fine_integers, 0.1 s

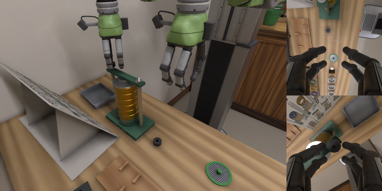R 584 -75 242, 0 0 -100, -55 -83 0, 35, tips 18 -26 147, 18 25 147, -18 25 147, -18 -25 147. L 542 167 264, 0 0 -100, -99 -11 0, 35, tips 19 25 147, 18 -26 147, -18 -25 146, -18 26 146. Camera 830 355 464, -51 -61 -60, -75 66 -3
58409,-7493,24207,30073,-9045,-7,3501,1825,-2560,14653,1842,2541,14683,-1842,2486,14656,-1842,-2473,14657,54207,16669,26351,-23339,20978,-6,3505,1868,2550,14657,1842,-2555,14662,-1842,-2494,14642,-1842,2556,14623

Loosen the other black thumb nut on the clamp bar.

59142,-6829,24226,26556,-16749,-24,3545,1825,-2543,14651,1842,2537,14710,-1842,2522,14670,-1842,-2523,14647,54226,16670,26333,-23340,20983,1,3532,1868,2566,14662,1842,-2577,14667,-1842,-2520,14648,-1842,2582,14630
